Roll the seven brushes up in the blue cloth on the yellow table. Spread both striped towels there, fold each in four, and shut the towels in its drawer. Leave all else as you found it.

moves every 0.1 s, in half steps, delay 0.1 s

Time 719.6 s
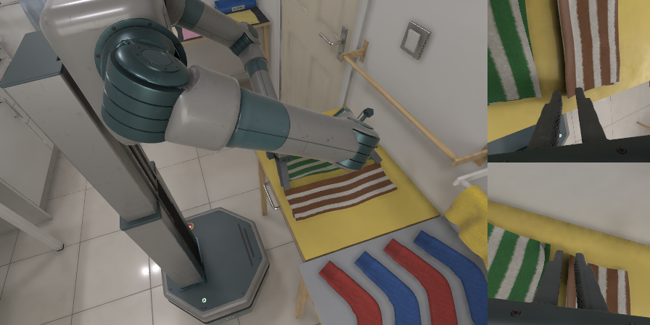C550 R612713419562578498528476407019e548613352 L521714392514588455526453416022e489622497

L497496503
hold
hold
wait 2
R495490496499496502500 L497492503503506497500
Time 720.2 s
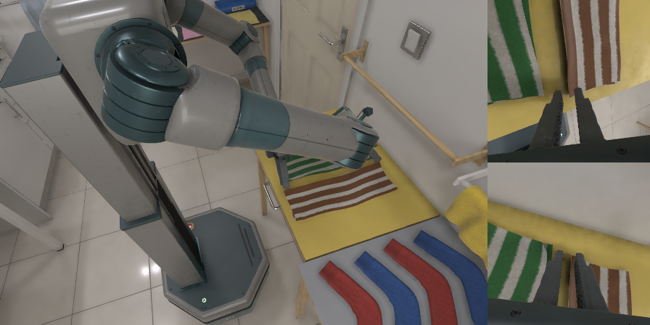C550 R612713420562578498528476407019e548613353 L521714393514588455526453416019e488621498

R494484492497490503504 L498486506504512495505
R491476487496484505500 L499478510506518495500
R491476483496480505500 L500474513506522493500
R488474478496476507500 L506470514506524493500
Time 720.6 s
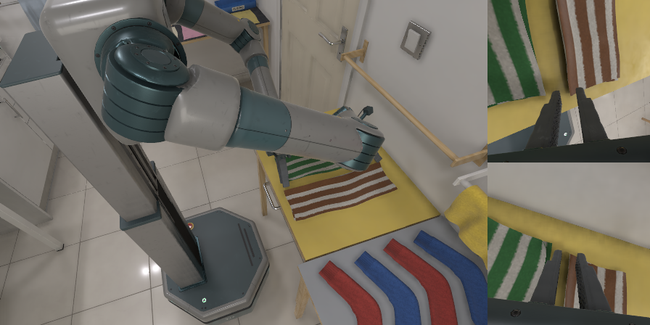C550 R611710418560580501534475409023e550611348 L521711395513589456518454413024e491618499

R485476475495474509500 L508470515506526493500
R481474471495472509500 L516468515509530492500
R481476467493470510504e530462442 L521468515509532492500e554434495
R480476463493468510500e529458440 L527468514509536490504
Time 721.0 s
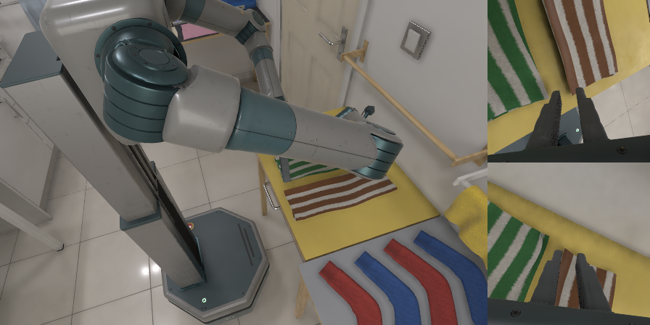C550 R609707415557582507546475415023e554607341 L522707397510590457505457410024e495613500

R481476459493466510500e527454439 L535470515509536490503
R477478458492464512500 L540472514510538488500
R477480453492462512500 L544474513512540489500
R475482451492462514500 L547476512512542489500
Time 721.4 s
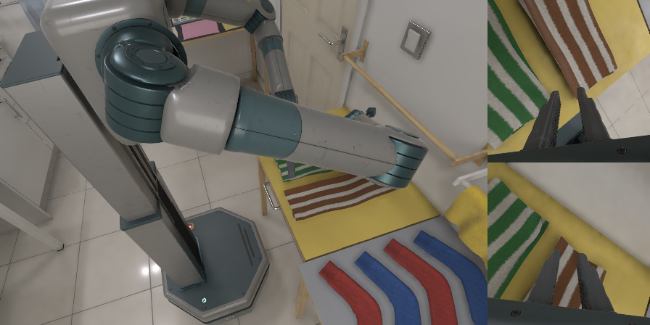C550 R606704409550585513562474426027e558601331 L528703399507591460485462409027e503602499

R475482451492460514503 L550478509512544489505
R474482448492460514500 L554482508512544487500
R472482448492458514503 L557484507512544487500
R470484447492456514500e516444455 L557486507512544487500e549442450
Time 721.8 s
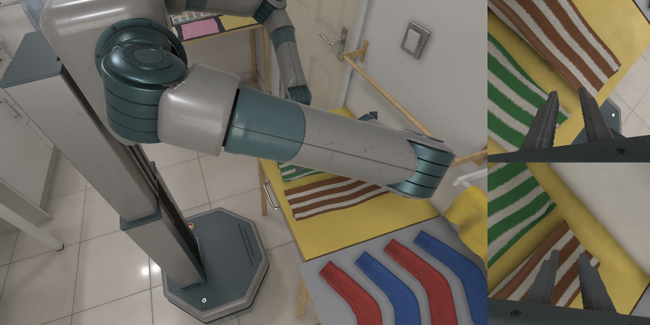C550 R602701401541589519578476443031e561593321 L536700401504593465461469413032e512592494

R468486447492456514500 L557488507512544487504
R468488447492456514500 L555490504512544487500
R466490446491456516504 L555492504512544487500
R466490446489456516500e505458468 L555496504512544489500
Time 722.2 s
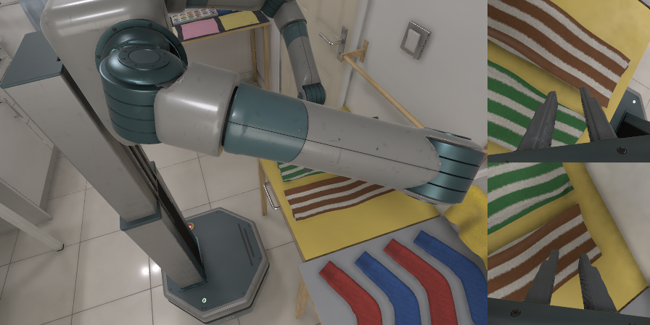C550 R598700393529593523591480464035e563585313 L545698402503595470440478423036e519584487

R466490448489456516500e502470471 L554498502512542489504
R465492450490458514500e499476468 L552502501510542488500
R462496453492458514503e497486470 L550502500510540488500
R461498455492460514500 L548504500510538488500
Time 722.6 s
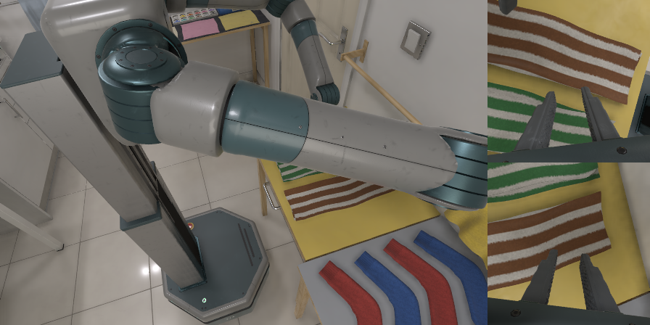C550 R593698384517596523598486487038e564579307 L554699402502597475423486438040e523580480

R460498459492460514500 L544506499510536488500
R459500463492462512500 L540508498510532488500
R458502466492462512503 L536508498509530490504
R456506472492464512500 L534508500507528492500
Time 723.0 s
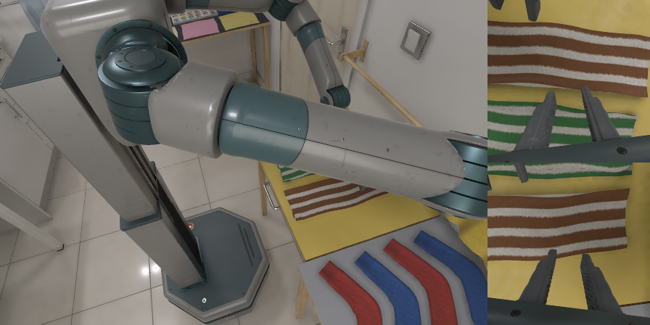C550 R588699378505598521599493509041e563577303 L561700402503598480411493454043e525581474

R458506479493466510500 L530510497507526492500
R458508485493474508500 L526510497506524493500
R461510492 L520510496506520493500
R463510499497492503500e496518501 L511506497504514495500
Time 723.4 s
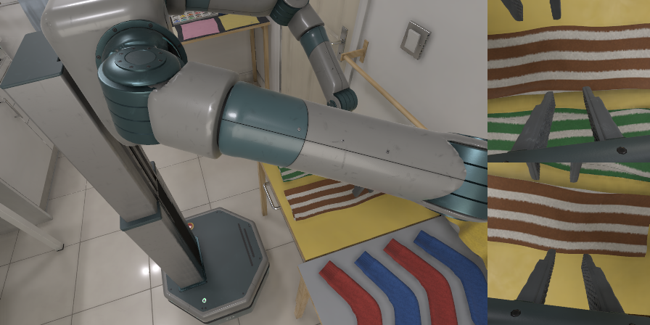C550 R582700374497598518597499526041e563577302 L566702401504598483406498467044e526582470

R465510504499496502503e496518501
R470510510
R474508511
R483506509
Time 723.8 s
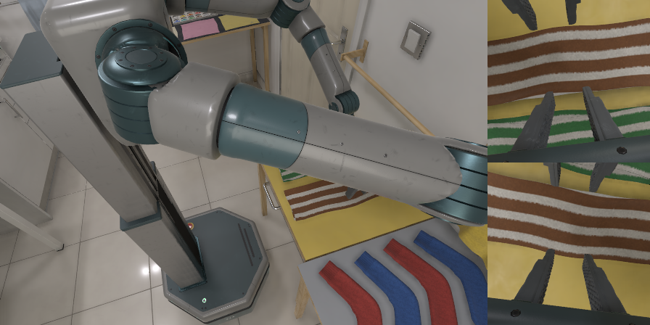C550 R576702375495598517596500528044e562579302 L567702401505599484404500471044e526583468

hold
hold
L498498501
hold
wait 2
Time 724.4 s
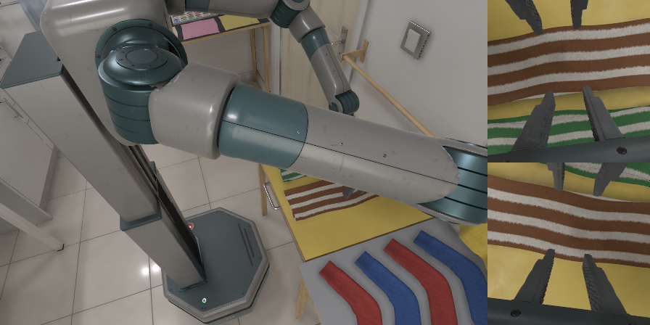C550 R576703375495598517596500528044e562579303 L568703401505599484404500471044e526583468

hold
R495498503 L497498503
hold
L497498503
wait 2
R497508503500500500504 L498508499500500500504
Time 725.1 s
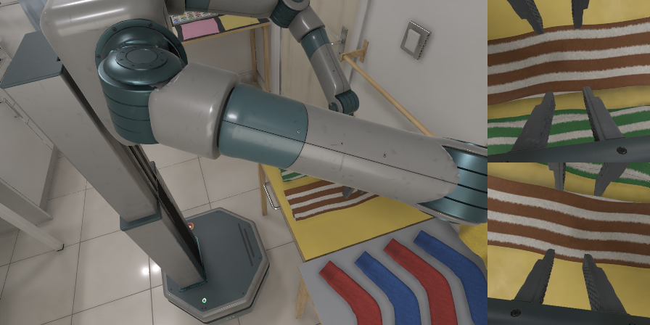C550 R575703376495598517596500528044e562579303 L567703401505599484404500471044e526583468

R495520503 L499520498
R494536505 L500536494
R494546505 L501548490
R494554507 L502554488
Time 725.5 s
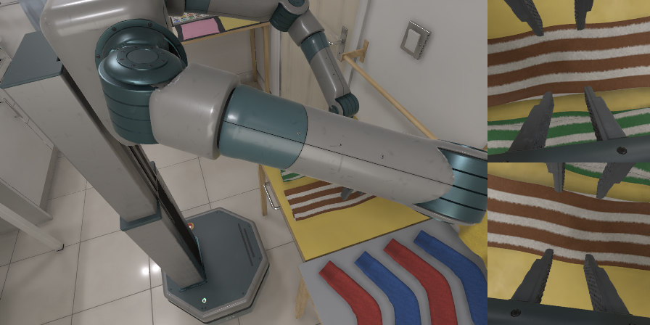C550 R575706376495598517596500528048e562581304 L568706401505599484404500471048e525586467

R492556506 L501556490
R494550507 L500550492
R492542506 L500542494
R495526503 L500526494
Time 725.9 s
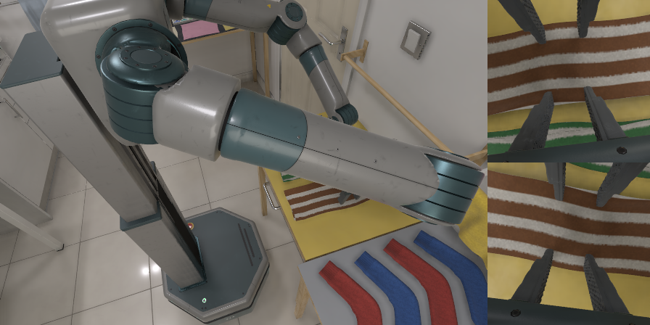C550 R574715377494598517596500528048e561588307 L568715399505599484404500471048e523594462

L499514498
hold
R498500501
hold
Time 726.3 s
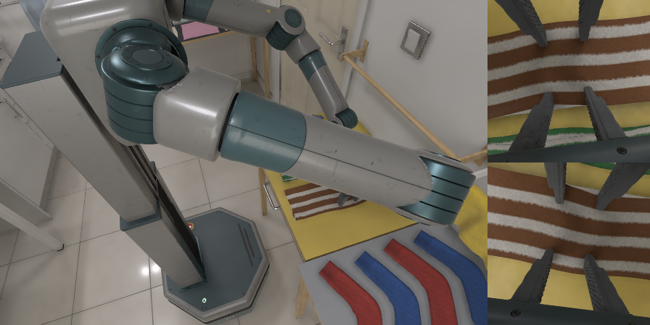C550 R574718377495598517596500528048e560591308 L569718398505599484404500471048e523597460

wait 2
R498500501 L498500501
R498502501 L498502501
R498504501 L498504501
R498506501 L496506501
R498506501 L496506501
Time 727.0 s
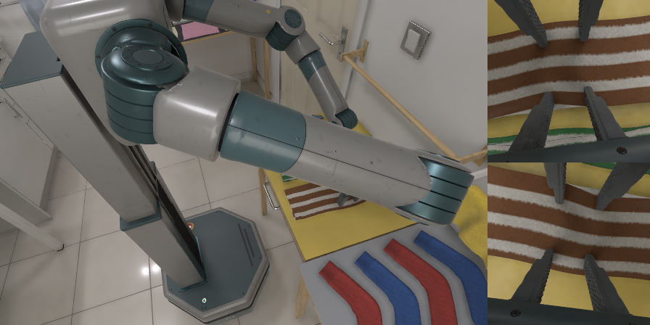C550 R574718377495598517596500528048e560591308 L569718398505599484404500471048e522597460

R498508501499500498494 L496506501500500500494
L498502501
hold
R498506499500500500500 L499500502
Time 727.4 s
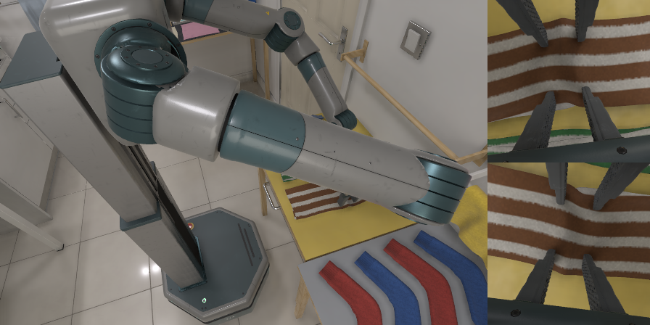C550 R574719377495598517596500528042e560592309 L568719398505599484404500471042e522598460

R498504499500500500495 L499502502500500500495
L498506501
L498506501
hold
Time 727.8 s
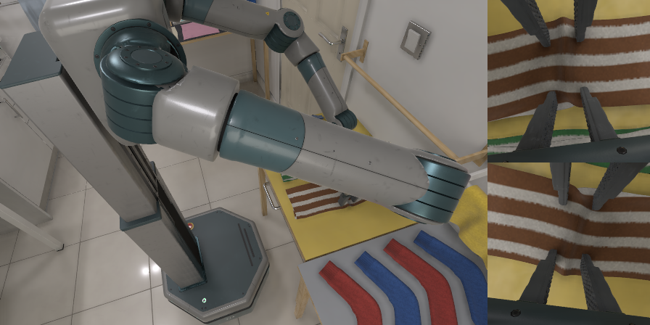C550 R574719377495598517596500528037e560592309 L569719398505599484404500471037e522599459

R498504499501500498494 L498506501501500498495
L498504501
R498504499500500500494 L498504501500500500493
hold
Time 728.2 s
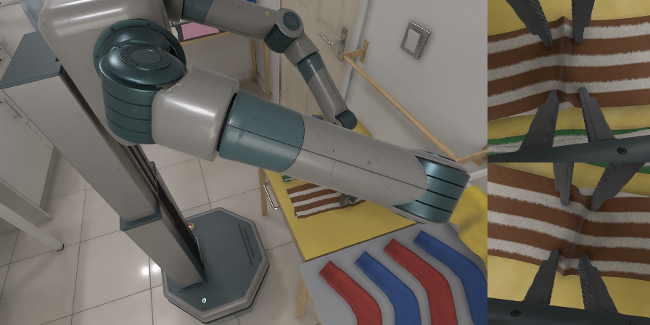C550 R574719377495598517596500528031e560592309 L569719398505599484404500471032e522599459

R498504499500500500495 L498504501500500500495
hold
R498504499501500498494 L498502501501500498493
hold
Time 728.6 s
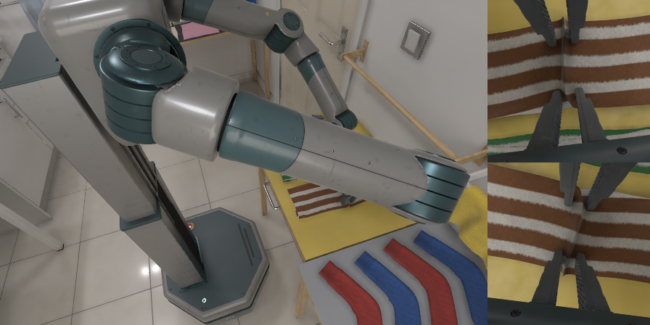C550 R574719377495598517596500529021e560592309 L569719398505599484404500471022e522599459

R498504499500500500495 L498504501498500499495
hold
R498504499500500500497 L497504503500500500497
hold
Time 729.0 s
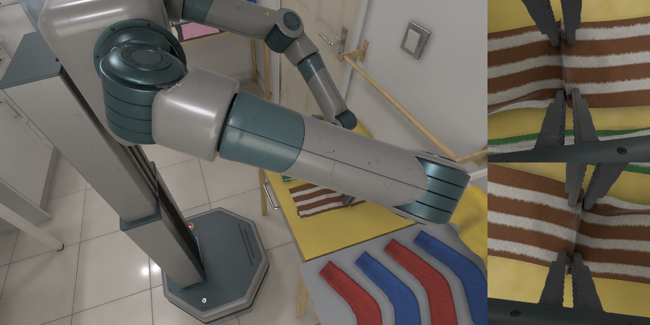C550 R574719377495598517596500529011e560592309 L569719398505599483404500471011e522599459

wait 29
R498506499
hold
R498504499
hold
hold
hold
hold
hold
hold
hold
hold
hold
hold
hold
hold
hold
hold
hold
hold
hold
hold
hold
hold
hold
hold
R498494499 L498494501
R498484499 L497484503
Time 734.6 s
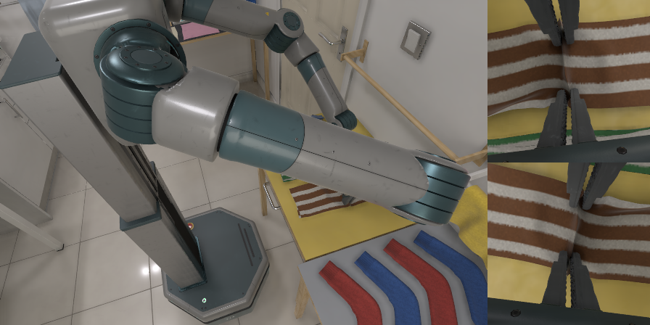C550 R574719377495598517596500529007e560592309 L569719398505599484404500471008e522599459

R498470499 L497470503500500500495
R498456499 L496456501
R494446500 L494448500
R494442500 L494442500
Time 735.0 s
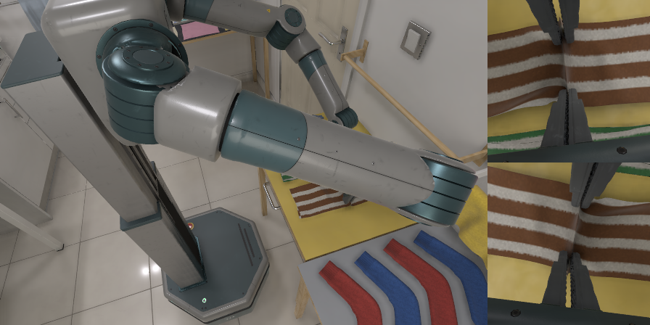C550 R574715377495598517596500529007e561588306 L569715398505599484404500471002e523595462

R494438500 L494436500e513454521
R492434500 L492432500e515446519
R492428500 L489428501
R490426497e508450481 L487426500
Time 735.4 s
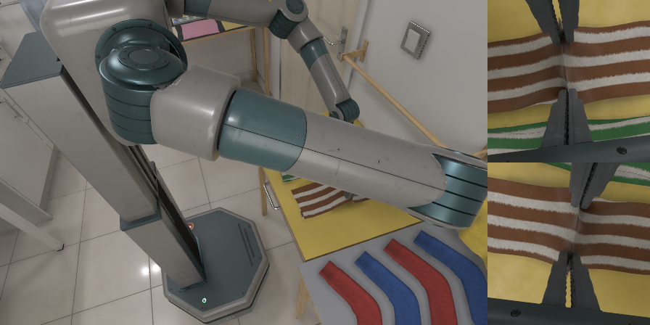C550 R574707377495598517596500528007e562584304 L568707398505599484404500471002e525589465

R488422498e508448486 L485424500
R486422498 L484422499
R484422497 L484422499498502499500
R484424497498500499500 L484422497
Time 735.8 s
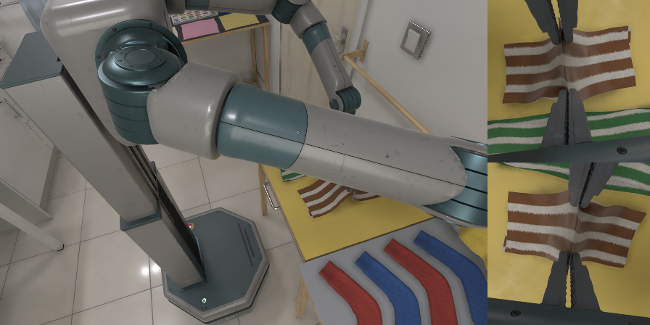C550 R572695377495598517596500528007e563575300 L566696398505599484404500471002e527579468

R484426497 L482426497
R484428497 L480428496
R482432497 L480432498e505448510
R482436497 L482436499e503452509
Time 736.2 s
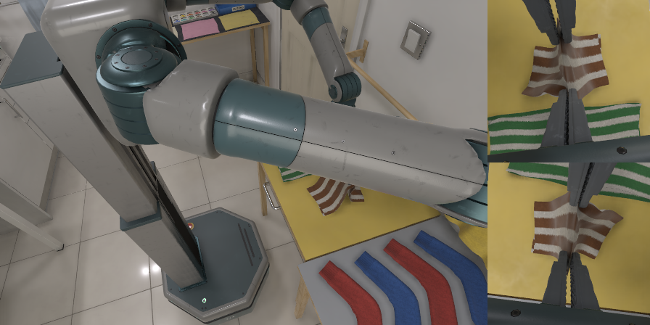C550 R570684376496599517596499528007e563568296 L564684397506598483404501472002e527571472

R482442497 L484442499
R484448497 L484448497
R486456498 L484454497
R488462498 L486460498
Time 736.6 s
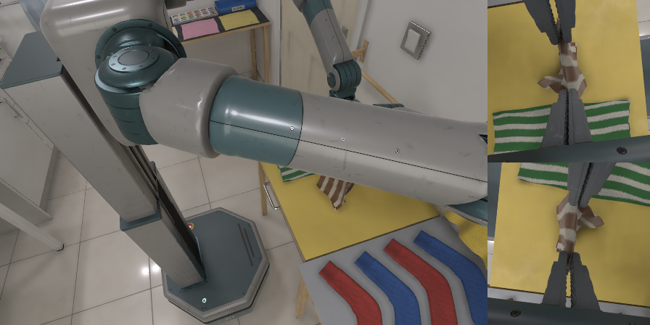C550 R568675375496599517596499528007e562563293 L562675397505598483404500472002e528563474

R492472500 L490472499
hold
R496492501
hold
